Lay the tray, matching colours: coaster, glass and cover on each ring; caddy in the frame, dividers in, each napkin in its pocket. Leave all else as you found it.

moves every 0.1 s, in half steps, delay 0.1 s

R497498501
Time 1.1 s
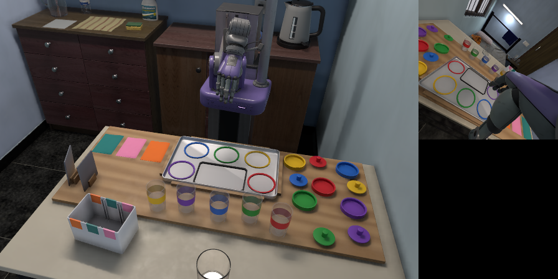C537 R527646517500600500473500404093t515490622i521603619m504605623r487605619l472601598e530611565

hold
Ri501500500r500493502l500498501
Ri502500500m501500500r500464501l501481507
Rm502500500r501442485l504457503
Rm502500500r503440464l509440482
Ri501500500r504463462l509453467
Rr503485473
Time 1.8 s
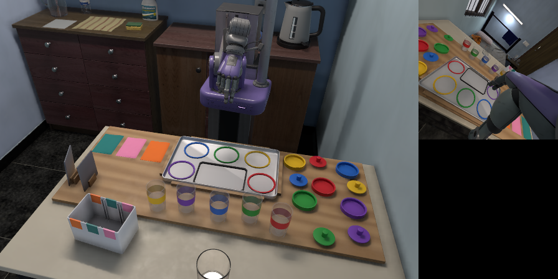C537 R527646517500600500473500404093t515490622i523603619m506605623r490539598l477546595e530611565

Rl502495488
Rr500499495l502499498
R499496502l501499498
R499490502e500490500
R497480501r500500498
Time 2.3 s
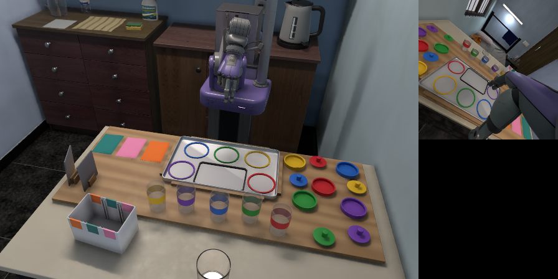C537 R527646518500600500473500404093t515490622i524603619m506605623r491532580l481533573e530611565

R497468501l501500498e500470500
R497458501e500460500
R500450500e501452498
R498450499e500450500
R497454501e497454501
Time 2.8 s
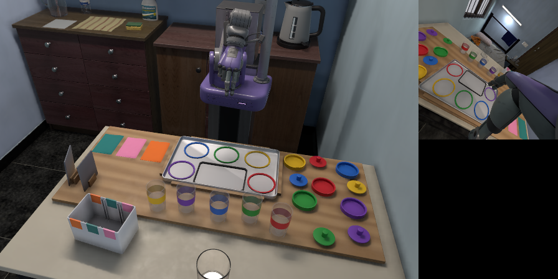C537 R527636517500600500473500404093t515490622i524603619m506605623r491532578l481532571e530600565

R497458501e499458502
R499462502e500462500
R499458502e500460500
R497458501e497458501
R497456501e500456500
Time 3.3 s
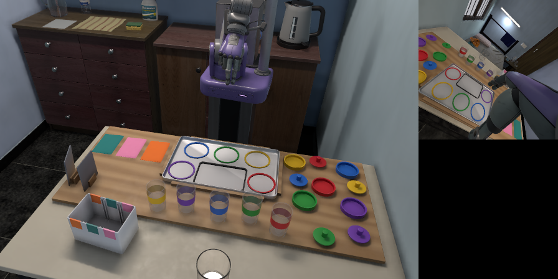C537 R527625517500600500473500404093t515490622i524603619m506605623r491532578l481532571e530590565

R497454501e500454500
R499452502e500452500
R497452501e500452500
R497448501e500450500
R497452501e498452499
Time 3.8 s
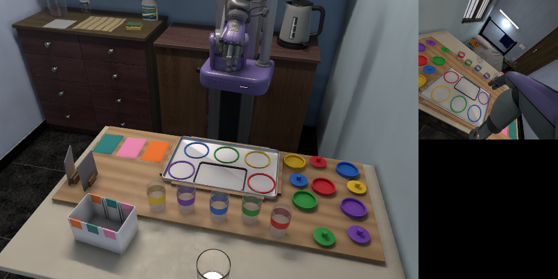C537 R527614517500600500473500404093t515490622i524603619m506605623r491532578l481532571e530578565

R499454502e500456500
R499460502e500460500
R497456501e500458500
R497458501e499460497
R497458501e500458500
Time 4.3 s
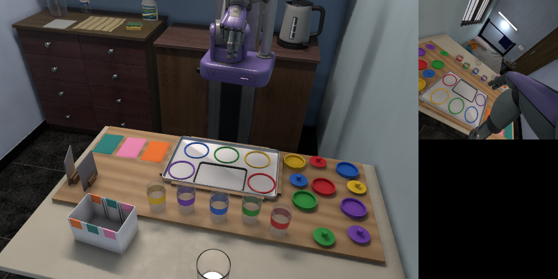C537 R527602517500600500473500404093t515490622i524603619m506605623r491532578l481532571e530567565

R497454501e500456500
R497458501e498458499
R497460501e500460500
R497464501e500464500
R499470502e499470502
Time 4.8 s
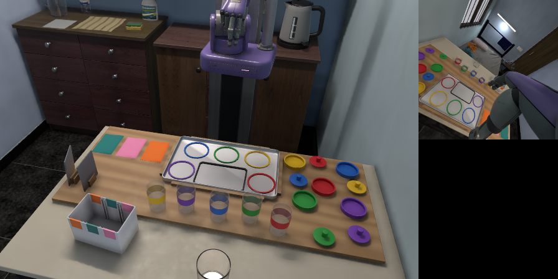C537 R527592517500600500473500404093t515490622i524603619m506605623r491532578l481532571e530557565

R499480502e502480501
R497488501
R497494501
hold
hold
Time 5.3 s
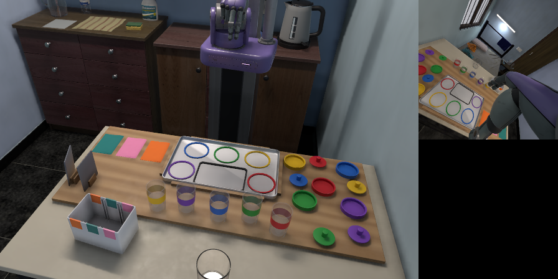C537 R527589517500600500473500404093t515490622i524603619m506605623r491532578l481532571e530554565

hold
B500504500
B501515500
B502530500
B502543500
B502552500
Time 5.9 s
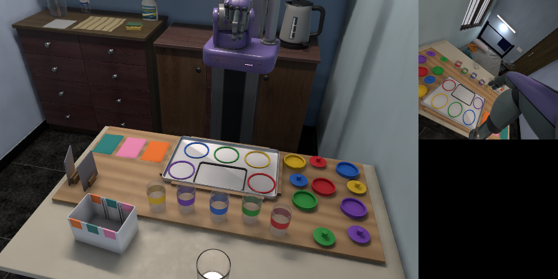C537 R534589515500600500473500404093t515490622i524603619m506605623r491532578l481532571e541554561

B502555500
B503555500
B503549500
B502538500
B501523500
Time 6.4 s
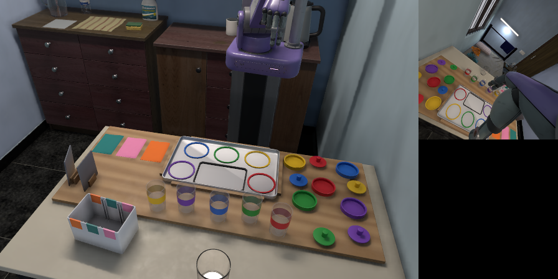C537 R563589505500600500473500404093t515490622i524603619m506605623r491532578l481532571e566554552

hold
hold
hold
hold
hold
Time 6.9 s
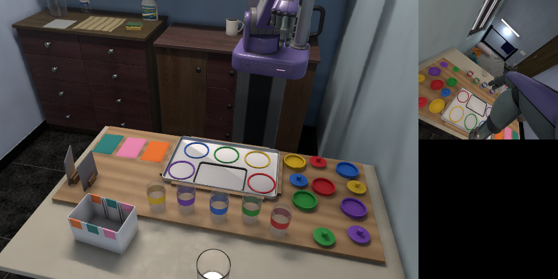C537 R565589505500600500472500404093t515490622i524603619m506605623r491532578l481532571e568554552

hold
hold
R506510489t500501500m500499500
R514526477t500502500
R525544464t500507502i500497501m500496501r500499498l501500499
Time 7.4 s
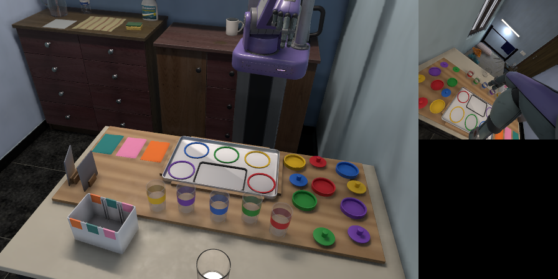C537 R566590503500600500473500404093t515491622i524603619m506605623r491532578l481532571e570556550

R534560457t500501500i500499500m500499500r500499500l501500500
R543572447t500502500m500499500
R547578444t500507501i500498501m500497500r500500498l501500499
R550580439498498499500t500515502i500494502m500493501r500499496l502499496
R549580438t500497499i500500501m500500499r500501500l500500501
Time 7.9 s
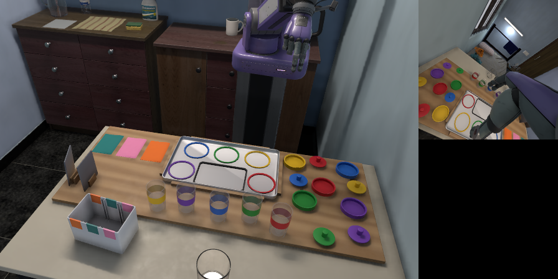C537 R577607490500600501473501404088t515498623i524601620m506601623r491531577l482532569e579570539

R549580438m500503499r500500502
R549580438
R548580440
R548580440
R549580438498498499500r500500499
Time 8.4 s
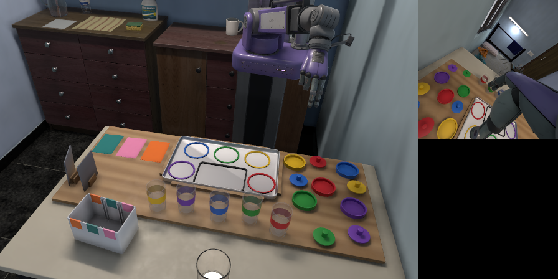C537 R589628474500600501473500404093t515493622i524601620m506602623r491531579l481532571e589586524

R549580436
R549582436
R549580438
R549580438
R549580438
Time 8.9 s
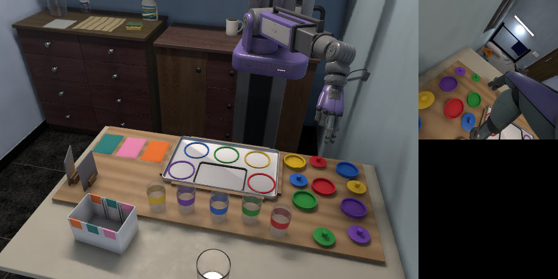C537 R602649458499600500474500403093t515493622i524601620m506602623r491531578l481532571e600603508

R549580438
R549580438
R546576440499498497500
R545574442
R541568448
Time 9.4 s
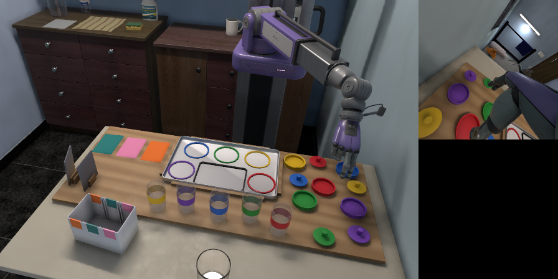C537 R615670442500600500475500403093t515493622i524601620m506602623r491531578l481532571e611620492

R536560455
R529552465
R521542475
R511532485
R507522492
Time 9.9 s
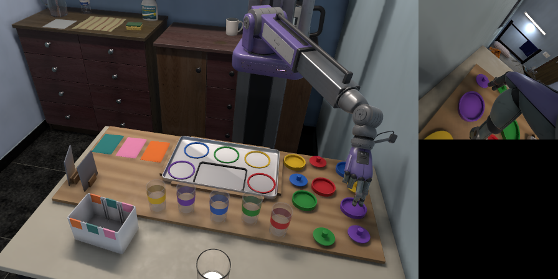C537 R623684433500600500475500403093t515493622i524601620m506602623r491531578l481532571e617632484

R503512497
hold
hold
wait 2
R497496503
R497494503
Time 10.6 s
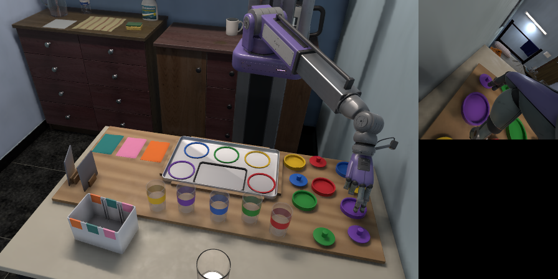C537 R623687431501600500475500403093t515493622i524601620m506602623r491531578l481532571e618633483

R497494503
hold
hold
hold
R499502504
R499506504
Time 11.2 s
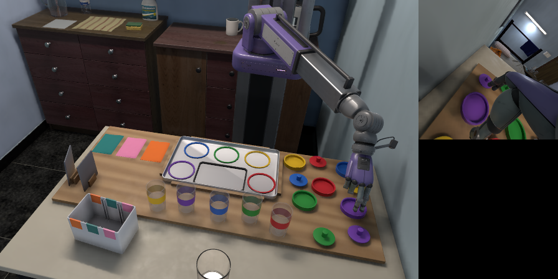C537 R623687432501600500475500403093t515493622i524601620m506602623r491531578l481532571e617633483

R499510502
R499510502
R499510502
R499508502
R497508501
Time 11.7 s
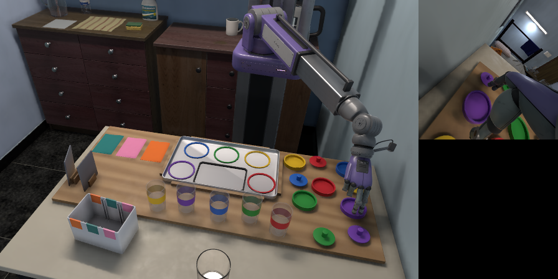C537 R623690432500600500475500403093t515493622i524601620m506602623r491531578l481532571e618636483

R497510501
R499510502
R499510502
R499510502
R497510503
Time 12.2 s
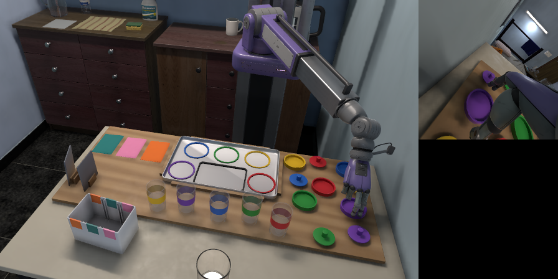C537 R623693432501600500475500403093t515493622i524601620m506602623r491531578l481532571e618638483

R499510504
R499510502
R499508502
R497508501
R497508501
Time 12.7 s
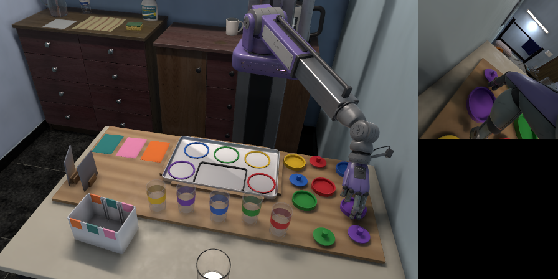C537 R623696432500600500475500403093t515493622i524601620m506602623r491531578l481532571e618641483

R499510502
R499510502
R499510502
R497510501
R497506501
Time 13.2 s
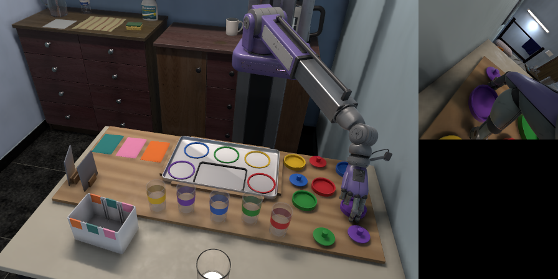C537 R623699432501600500475500403093t515492622i524601620m506602623r491531578l481532571e618643483

R499498502
hold
hold
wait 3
R499492502499500502500t500504500i500498500m500496500
R499488502t500507500i500494501m500493500
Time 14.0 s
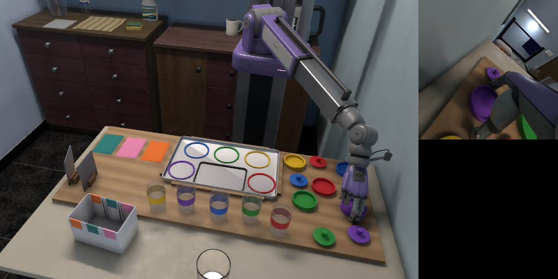C537 R623699432500600500475500403093t515493622i524601620m506602623r491531578l481532571e618643483

Rt500510500i500492502m500490500
Rt500511500i500493502m500489500
Rt500510500i500492502m500494500
Rt500500501i500492501m500499500
Rt500504500i499491501m500497500r500500499l501500499
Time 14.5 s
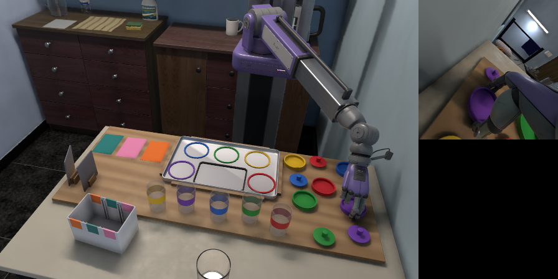C537 R623697432500600500475500403075t515502622i524593622m506592623r491531578l481532571e618642483

Rt500511500i499490501m500495500r500499496l502499497
Rt501516500m500494500l502499496
Rm500495500r500499496l502499496
Rt501514500r500499496l502500496
R497494501t501513500i499491501r500499496l501499496
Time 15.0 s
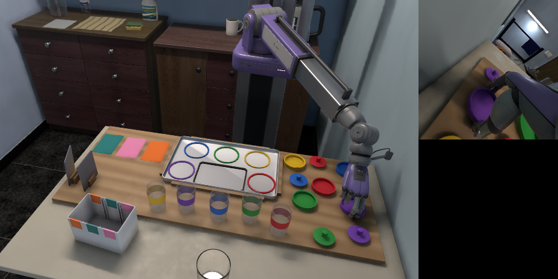C537 R623697432500600500475500403074t515502622i524591622m506590623r492530574l483531566e618642483

R495480502r500499496l501499496
R490462505r500499496l501499496
R469450511r500499496l501500497
R443448519500498500500r500499496
R419460525500490500500r500499496l500501499
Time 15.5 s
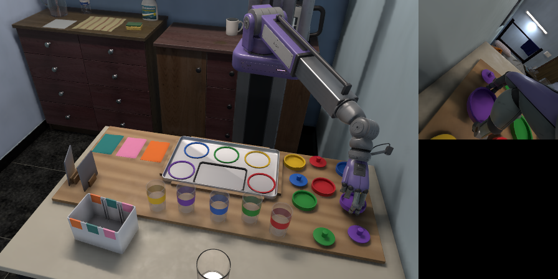C537 R619690433500600500475500403074t515502622i524591622m506590623r492528569l484530560e613635485

R406474527500482500500
R397484530500480500500r500500497l500501499
R392488533500482500500
R389490534500484500500
R387490533499484502500r500501497
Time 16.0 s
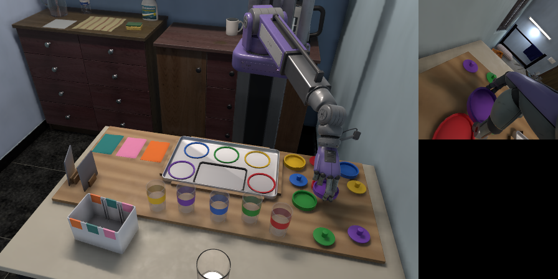C537 R595685440500600500489500401074t515502622i524591622m506590623r492528566l483531557e587631494

R390492532499484502500
R392492533502486501500
R390494532502486501500
R389496534500484500500
R392498533500484500500
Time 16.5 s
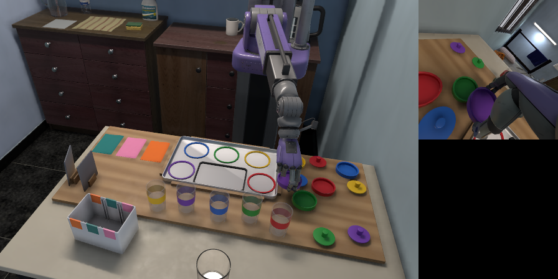C537 R567684448499600500503500400074t515502622i524591622m506590623r492529565l483531557e560630502

R390500532500486500500
R387502533500486500500
R389504534499484502500
R390504532501484503500
R390506532502484501500
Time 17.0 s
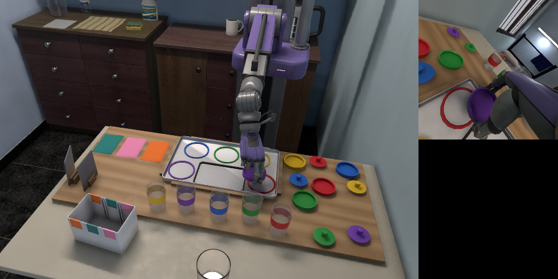C537 R539685456499600499517499401074t515502622i524591622m506590623r492529564l483531557e534631508

R389508534500484500500
R392510533500484500500
R392512533500486500500
R392512531500486500500
R394512532501484503500
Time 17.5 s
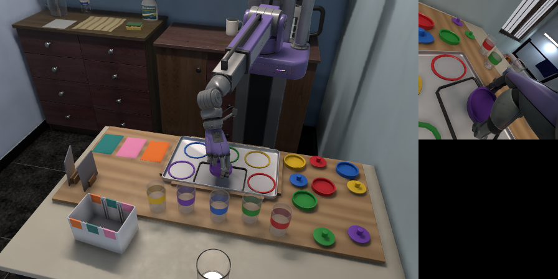C537 R512687464500600499530499405074t515502622i524591622m506590623r492529564l483531557e508634512

R399512531501484503500
R413512527500484500500
R426510524500484500500
R441512518
R450514517
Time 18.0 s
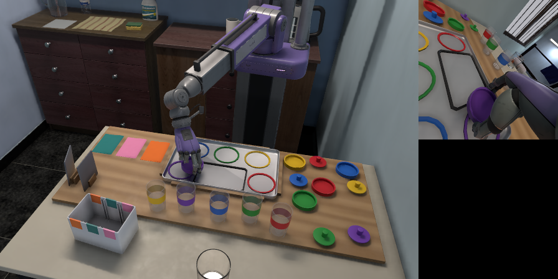C537 R489691470499600499543500410074t515502622i524591622m506590623r492529564l483531557e487637515

R465516511
R478514507
R490508503
R497502503
hold
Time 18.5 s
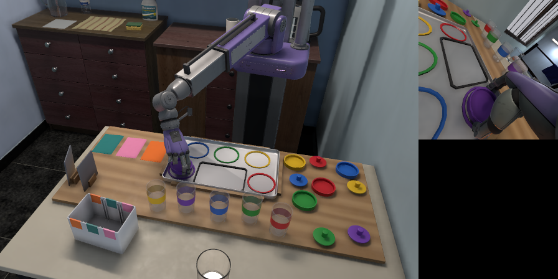C537 R482694472499600500543500410074t515502622i524591622m506590623r492529564l483531557e482639516

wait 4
R502498501
hold
hold
hold
R501502498t502513500
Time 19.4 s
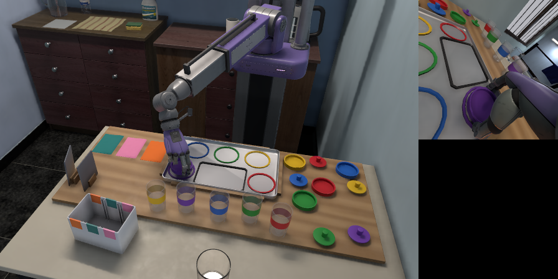C537 R483694472499600500543500410074t515502622i524591622m506590623r492529564l483531557e482639516

R500506494501498498500
R499506496
R498506499500500500500
R499504502
hold
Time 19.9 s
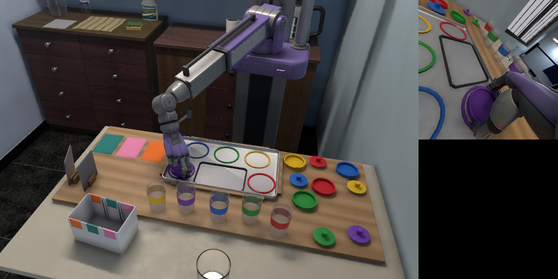C537 R482696471500600500544500410074t516502622i524591622m506590623r492529564l483531557e482641515

hold
Rt500510500i499494501m500497500
R502500501t500503500i500498500m500499500r500500499l501500500
Rt500499500i501500500m500501500r500500499l501500500
Ri500501500r499500500l500500501
R499500502t500499500m500501500r499500500l500500501
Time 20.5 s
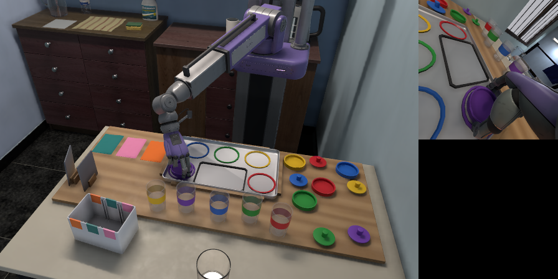C537 R483696471499600500544500410076t516501622i524592622m506591623r493529564l483531557e482641514

Rt500499500i499500500m500501500r500500499
Rt500496500i500502500m500503500r500500499
R499496502t500492500i500507498m500507500r500500503l500500503
R502482501t499488499i500510497m500509500r500501507l500500505
R511464498t499494500i500507498m500508500r500501505l500501509
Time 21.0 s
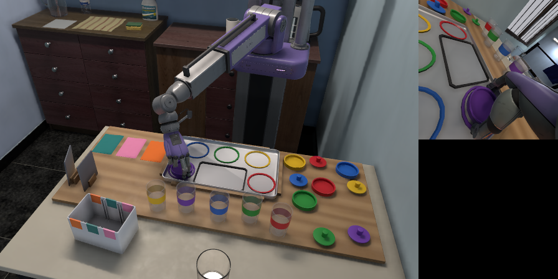C537 R483696471500600500544500410088t516495622i524598621m506597623r492529567l483531559e482640514

R539464490t499500500i500502499m500504500r500500503l500501506
R570472480r499501503
R594482471r499501503l500500502
R606490467t500501500r499501503l500501502
R611496466r500501503l500501502
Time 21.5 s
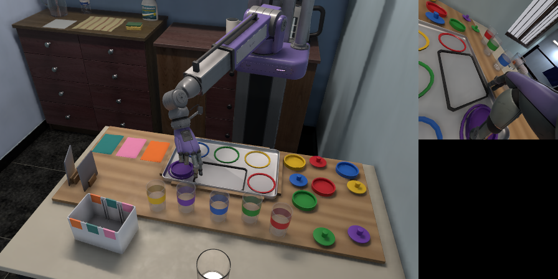C537 R498689466499600500544500410093t515492622i524601619m506602623r492530574l482531566e498635510

R611498466r500501503l500501502
R611498466l500501502
R611498466l500500504
R611498466l500500503
R611498466l500500501
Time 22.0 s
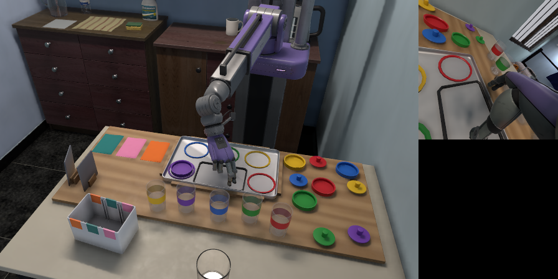C537 R526689457499600500544501410093t515493622i524601619m506602623r491531578l482533570e522635503

R611498466l500500501
R609496465
R609496465
R611496466
R608498467
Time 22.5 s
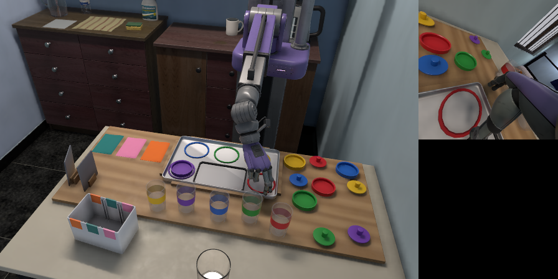C537 R554689448499600500543501410093t515493622i524601619m506602623r491531578l482532570e546635495

R604498468
R594498471
R582498475
R570502480
R556506485
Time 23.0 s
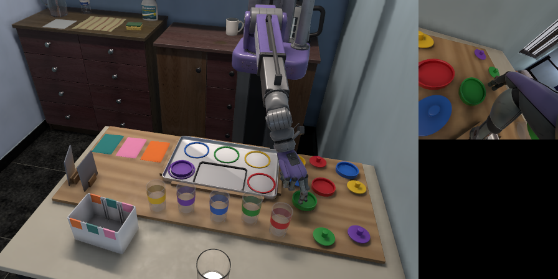C537 R579689440499600500544501410093t515493622i524601619m506602623r491531578l482532570e565635488

R537510490
R521512494
R507508498
hold
hold
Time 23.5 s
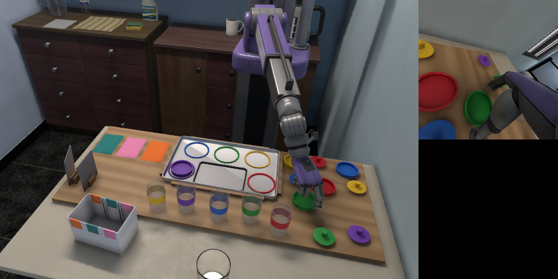C537 R586692437500600500544500410093t515493622i524601619m506602623r491531578l482532570e570637486

hold
hold
hold
R497496503
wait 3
R499510504t500503500i500499501m500496500
R497524503t500506500i500496502m500493500
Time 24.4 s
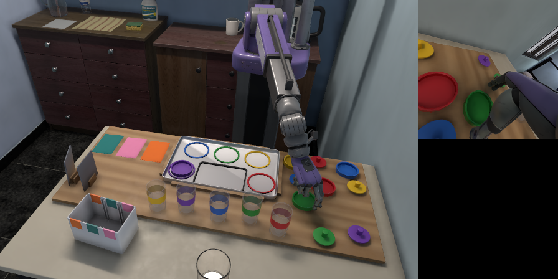C537 R586692437500600500544500410093t515493622i524601619m506602623r491531578l482532570e569638486

R497528503t500509500i500493502m500490500
R497522503t500510500i500491502m500490500
R499512504t500510500i500490502m500495500
Rt500499500i500492501m501500500
Rt500502500i500493501m500498500l501500500
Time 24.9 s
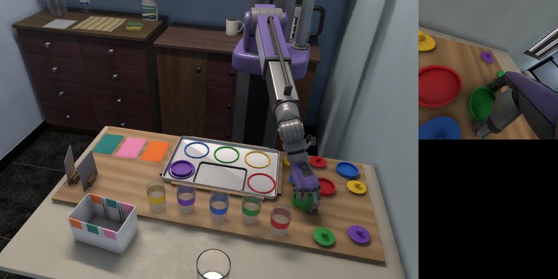C537 R585697438500600500544500410075t515502622i524593622m506592623r491531578l482532570e569642486

Rt501508500i499492501m500495500r500499497l501500498
Rt501515500i499491501m500493500r500499496l502499496
Rm500495500r500499496
Rr500499496l502499496
Rt501512500r500499496l501499496
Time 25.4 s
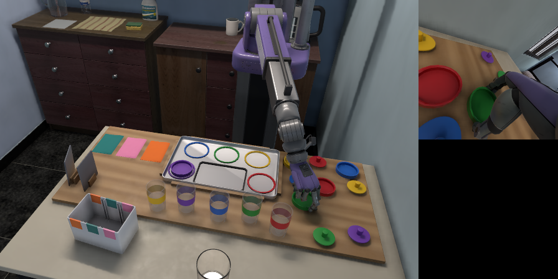C537 R585697438500600500544500410074t515502622i524591622m506590623r492530574l483531566e569642486

Rr500499496l501499496
R497496501r500499496l501499496
R497480503r500499496l501500497
R490462509t501513500r500499496l501500497
R471452528r500499496
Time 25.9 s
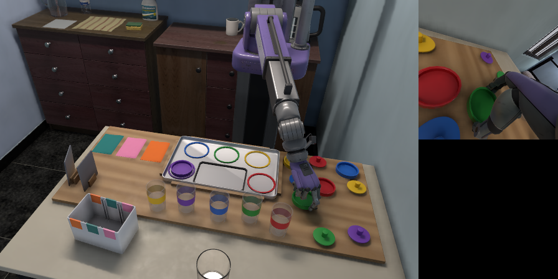C537 R585694438500600500544500410074t515502622i524591622m506590623r492529569l484530560e569639487

R448456548
R429472565r500500496l500501499
R419490576
R413500580
R411502582
